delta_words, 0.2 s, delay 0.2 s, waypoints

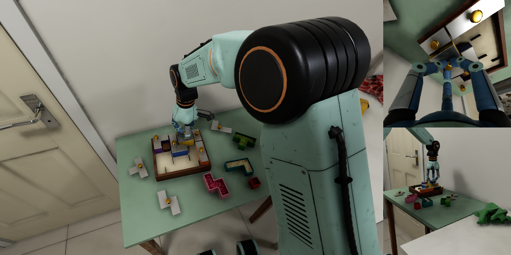R -24 547 444, -3 100 -1, -76 -3 -64, 8, tips 0 -9 145, 12 6 145, -12 7 145. Base. Camera 638, 0 76 65, 100 0 0

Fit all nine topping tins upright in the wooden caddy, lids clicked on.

R down 10 tipaway 0 open 21t500526481i467481471m533480471 B500500500
